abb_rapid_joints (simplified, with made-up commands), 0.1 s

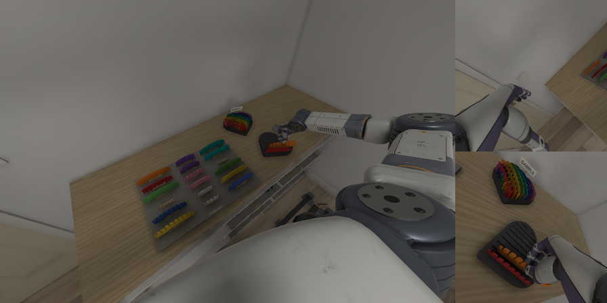R joints 58 78 -85 87 57 -42 41, 499 -560 81, -17 -8 -98, 94 -30 -14, 0, tips 16 41 124, 22 54 122, 4 53 124, -10 41 67, -21 38 63. L joints -51 79 97 111 93 -99 10, 357 513 489, 0 0 -100, -100 0 0, 96, tips 15 12 123, 21 -106 124, 4 -106 125, -13 -107 122, -28 -104 102. Torso joints 830. Base. Head -26 50. Camera 118 -34 687, 57 -28 -77, -44 -90 0
T_ROB_R: MoveAbsJ [58.0,78.4,-85.4,86.8,57.2,-42.2,41.5], v10, fine, tool0;
T_ROB_R: g_MoveTo 0.0;
T_ROB_R: Set_thumb [15.9,41.4,123.8];
T_ROB_R: Set_index [21.8,53.8,122.5];
T_ROB_R: Set_middle [3.9,52.8,124.1];
T_ROB_R: Set_ring [-10.1,41.0,67.1];
T_ROB_R: Set_little [-20.9,37.9,62.5];
T_ROB_L: MoveAbsJ [-50.7,78.9,97.3,110.7,93.0,-99.1,9.9], v10, fine, tool0;
T_ROB_L: g_MoveTo 96.0;
T_ROB_L: Set_thumb [15.0,12.0,123.1];
T_ROB_L: Set_index [21.1,-105.7,124.2];
T_ROB_L: Set_middle [4.0,-106.2,125.3];
T_ROB_L: Set_ring [-12.6,-106.9,121.5];
T_ROB_L: Set_little [-28.2,-104.4,102.2];
Set_torso [830.2];
Set_base [0.0,0.0,0.0];
Set_head [-26.4,50.3];

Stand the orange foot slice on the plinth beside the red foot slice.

T_ROB_R: MoveAbsJ [57.6,78.1,-85.4,86.3,57.0,-41.7,41.6], v20, fine, tool0;
T_ROB_R: Set_thumb [17.2,55.3,118.7];
T_ROB_R: Set_index [20.9,46.8,118.9];
T_ROB_R: Set_middle [4.9,46.5,120.9];
T_ROB_R: Set_ring [-10.7,40.3,66.7];
T_ROB_R: Set_little [-21.3,37.7,62.8];
Set_head [-26.3,50.3];
